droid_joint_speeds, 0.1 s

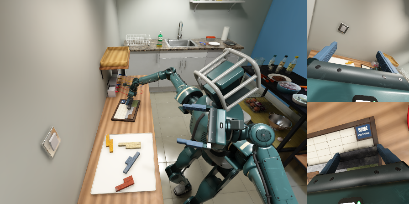R joints 67 105 -87 82 -84 49 8, 318 -714 57, 35 -20 -92, -51 -86 0, 103. L joints 96 58 -29 132 -96 68 67, 353 130 537, 75 -66 -7, -59 -71 39, 110. Torso joints 376. Base. Camera 589 404 880, -34 -72 -60, -91 42 1

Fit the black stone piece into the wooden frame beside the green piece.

[0.00, 0.00, 0.00, 0.00, 0.00, 0.00, 0.00, 0.15, 0.00, 0.00, 0.00, 0.00, 0.00, 0.00, 0.00, 0.00, 0.000, 0.000, 0.000, 0.00]
